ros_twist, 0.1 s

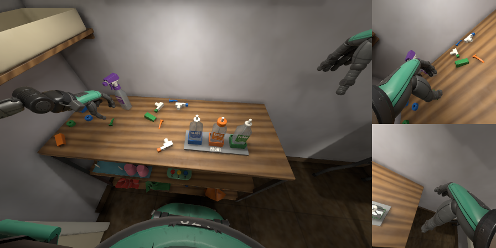R 477 -352 355, 0 0 -100, 98 -18 0, 96, tips 15 -12 123, 21 106 124, 4 106 125, -13 107 122, -28 104 102. L 471 398 159, 17 -7 -98, -97 15 -18, 48, tips 15 -15 124, 24 -78 125, 6 -79 125, -10 -40 66, -22 -39 59. Base. Camera 127 9 545, 62 8 -78, 11 -99 -1

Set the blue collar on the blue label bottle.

right_twist: {linear: {x: 0.000, y: 0.000, z: 0.000}, angular: {x: 0.00, y: 0.00, z: 0.00}}
right_gripper: {position: 0.096}
right_thumb: {thumb_x: 0.000, thumb_y: 0.000, thumb_z: 0.000}
right_index: {index_x: 0.000, index_y: 0.000, index_z: 0.000}
right_middle: {middle_x: 0.000, middle_y: 0.000, middle_z: 0.000}
right_ring: {ring_x: 0.000, ring_y: 0.000, ring_z: 0.000}
right_little: {little_x: 0.000, little_y: 0.000, little_z: 0.000}
left_twist: {linear: {x: 0.062, y: 0.256, z: -0.114}, angular: {x: 0.02, y: 0.13, z: 1.14}}
left_gripper: {position: 0.048}
left_thumb: {thumb_x: 0.000, thumb_y: 0.000, thumb_z: 0.000}
left_index: {index_x: 0.000, index_y: 0.000, index_z: 0.000}
left_middle: {middle_x: 0.000, middle_y: 0.000, middle_z: 0.000}
left_ring: {ring_x: 0.000, ring_y: 0.000, ring_z: 0.000}
left_little: {little_x: 0.000, little_y: 0.000, little_z: 0.000}
cmd_vel: {linear: {x: 0.000, y: 0.000}, angular: {z: 0.00}}
